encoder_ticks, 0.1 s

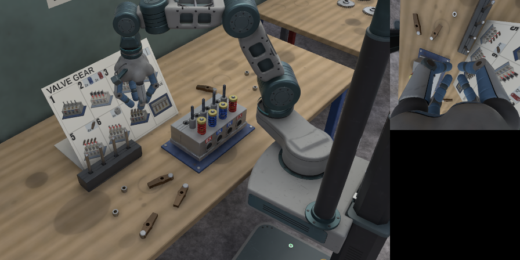R joints 26 -64 22 77 -1 82 70, 536 183 242, -1 0 -100, 86 -51 -1, 25, tips 0 -22 157, 22 0 158, 0 22 158, -22 0 158. Torso joints 587. Base. Camera -172 883 996, 43 -61 -67, -82 -58 -1
2347,1318,2294,2919,2037,2985,2840,25,0,-22,157,22,0,158,0,22,158,-22,0,158,587,0,0,2048

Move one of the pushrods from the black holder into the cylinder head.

2299,1375,2367,2877,2036,2947,2991,25,0,-22,158,23,0,158,0,22,158,-22,0,158,587,0,0,2048
